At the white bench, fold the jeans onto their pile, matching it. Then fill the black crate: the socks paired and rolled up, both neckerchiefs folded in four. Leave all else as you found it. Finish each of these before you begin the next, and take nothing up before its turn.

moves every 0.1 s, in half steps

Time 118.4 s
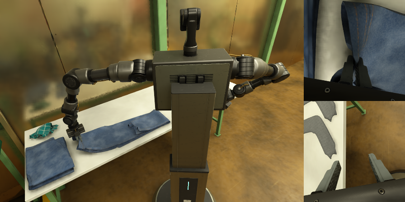C533 R622710544504581558566542437059e685625502 L355727485501600501585499553007e384602481

L525426511499502501500
L527432516497500503500
L531436520
L537438525497500503500
L542438525497500503500
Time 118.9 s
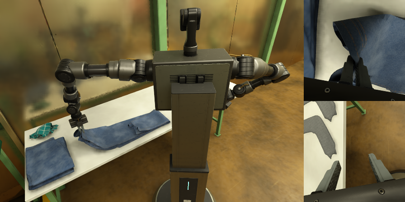C533 R622710544504581558566542437059e685625502 L363710490498600499585502553007e383586469

L548438528497500503500
L551442531
L555446535499500501500
L557452537497500503500
L558458538497500503500
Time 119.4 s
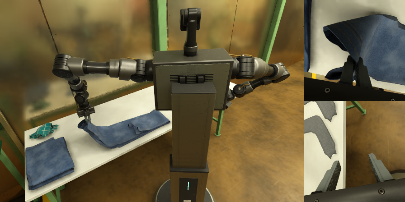C533 R622710544504581558566542437059e685625502 L376696498495600497585505553007e385577464

L558466538497500503500e500500500
L557472537497500503500e497510503
L559476537e497514517
L559480537499500501500e496516521
L561482538497500503500
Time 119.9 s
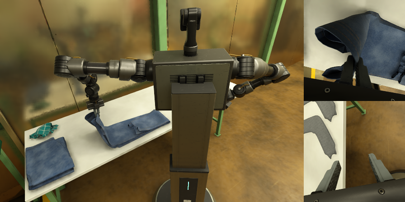C533 R622710544504581558566542437059e685625502 L391690508493600496585508553007e384579466

L562482542
L565484542497500503500
L567484541497500503500
L565486542
L567488544499500501500
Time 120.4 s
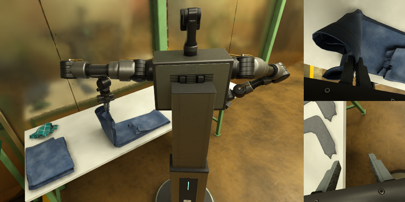C533 R622710544504581558566542437059e685625502 L408686518491599494584511553007e384588477

L568490542497500503500
L558492535
L538498521
L520500508e504514524
Re500500500 L511498506e504496521
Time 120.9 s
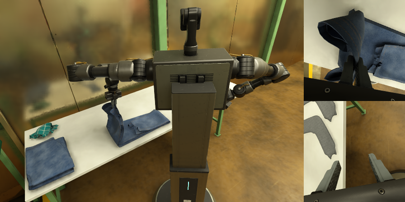C533 R622710544504581558566542437059e685625502 L418685524490599493584512553007e385597490

L508496506500500503500e501492521
Re501500501 L510496510e504492521
L511496511e503494523
L513496510e503496520
L511498506e503498517
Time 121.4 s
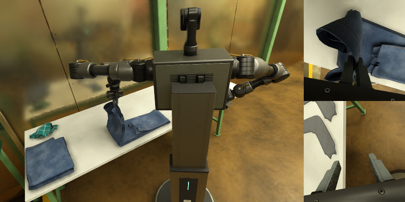C533 R622710544504581558566542437059e685625502 L420685526489599493584513553007e386596495

L510498504e504498518
L511498506e504496518
L511498508
L525498517499500501500
L547500530496500504500e526494579
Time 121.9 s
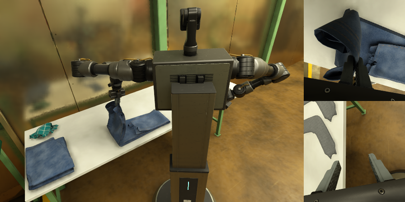C533 R622710544504581558566542437059e685625502 L424685528488599493584514553007e388595500

Re500502500 L562504540496502504500e544486609
L565508542496500507500e552476614
L565510542496500507500e564470614
L564514541496500507500e574478610
L562518540497500506500e574492596
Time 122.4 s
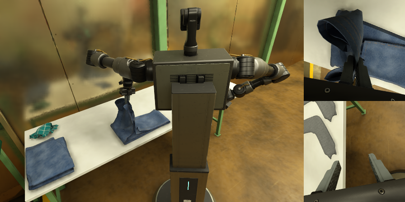C533 R622710544504581558566542437059e685625502 L442688540483598489583521552007e402590528

L562522540497500506500e575504586
L562524540497500506500
L562526540496500507500
L561528538496500507500
L561528538497500506500
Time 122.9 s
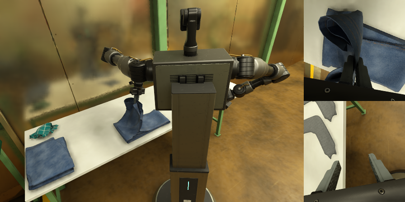C533 R622710544504581558566542437059e685625502 L457695550477596486582527551007e422594548

L559528537497500506500e584508552
L558528535497500506500e592500552
L558530538496502507500
L558532538496500507500
L558536535496500507500
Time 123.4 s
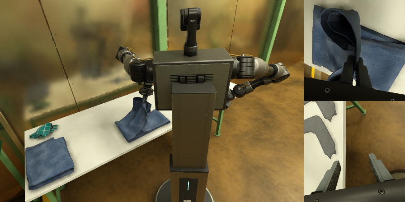C533 R622710544504581558566542437059e685625502 L472703559472594482580533550007e445598560

L555540532496500507500
L554544534496500507500
L552546532497500506500
L548548531497500506500
L545550528497502506500
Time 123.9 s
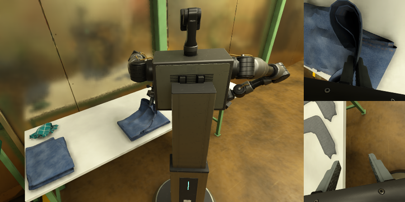C533 R622710544504581558566542437059e685625502 L485715567467592478578540549007e466609564

L541554527497500506500
L538558524497500506500
L535562521497500506500
L533566521497502506500
L523548514
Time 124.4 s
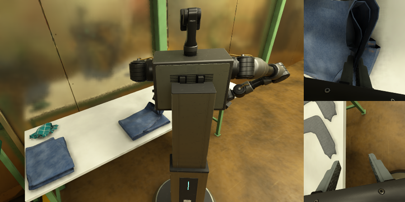C533 R622710544504581558566542437059e685625502 L494731572462589475576545547007e488624560

L513522507
L501502504501500501500
hold
hold
hold
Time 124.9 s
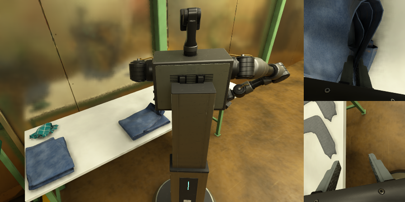C533 R622710544504581558566542437059e685625502 L495732573462589476576546547007e493627558

hold
hold
hold
hold
hold
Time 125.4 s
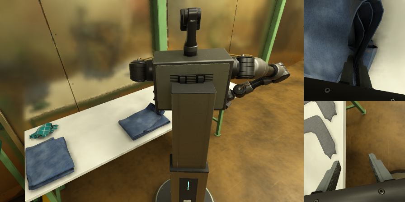C533 R622710544504581558566542437059e685625502 L495732573461589476576546547007e493627558

L504502501
L508504503
L510504504500500503500
L510504507500500503503
L508502506
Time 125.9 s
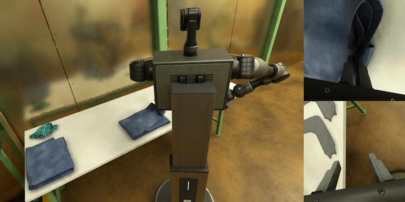C533 R622710544504581558566542437059e685625502 L497733574460588475575547547007e497629557

L504500504501500499513
L504496501
L503494503501500496510
L504494504
L504492504503500497508
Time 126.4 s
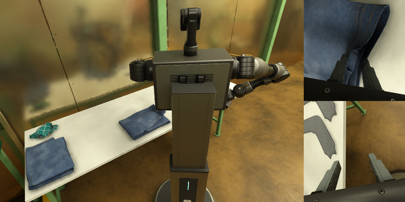C533 R622710544504581558566542437059e685625502 L498732575462590476576545547037e496628558

L508488503504500493500
L511482506508500489508
L514474508508500486500
L517468511508500486509
L517464508508500486500
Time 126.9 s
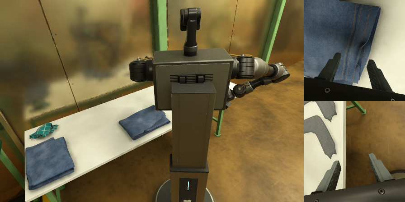C533 R622710544504581558566542437059e685625502 L501726577471594483580533550056e486620561

L514462503508500486505
L507460499514500486500
L499460493521500484505
L490458484524502484500
L483456477524502484505
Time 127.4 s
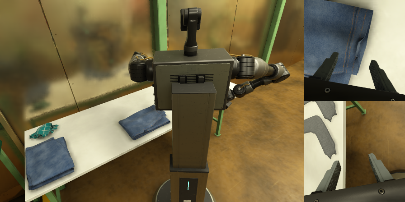C533 R622710544504581558566542437059e685625502 L502715575484599499584514553071e469610564

L479464473524502484500
L476474470524502484500
L472486466523498486500
L466492466523494489500
L459496462521492490500
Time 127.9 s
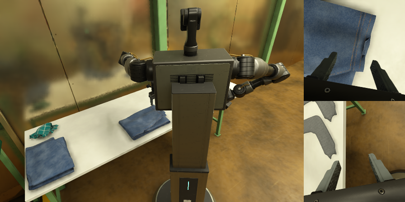C533 R622710544504581558566542437059e685625502 L494710567496598520583493555070e448607560

L456498459521492490503
L452498452523492491500
L446498449523492491505
L441498446521494490500e414520445
L441498446520494491500
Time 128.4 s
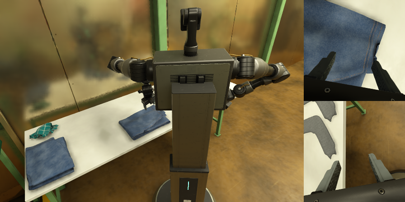C533 R622710544504581558566542437059e685625502 L481710555502593538578475557075e430612550

L459500465514496494500
L482500484
hold
hold
hold
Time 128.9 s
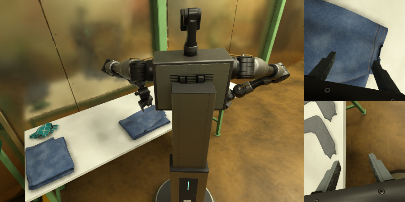C533 R622710544504581558565542437059e685625502 L477709552503591542577471557075e420614543

hold
hold
B500500506
B501500517
B502500531
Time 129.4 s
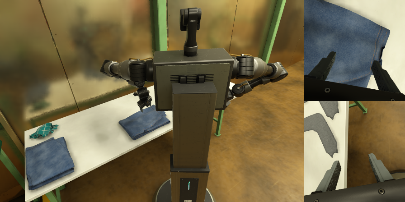C533 R619710547502581559568542439059e684625506 L474709550501591542575471560075e418614541

R497500503 L497500500500498500500 B502500543
B503500554
B503500562
B504500569
R499500499 B504500573
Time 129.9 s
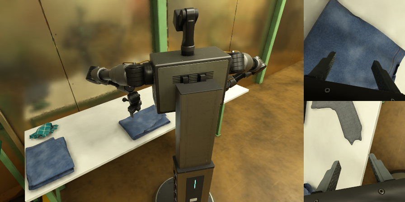C533 R594710564489581557579542456059e669625536 L452709534492591541559471575075e402614515

B504500575
B504500576
L499500499 B504500574
B503500569
B503500564
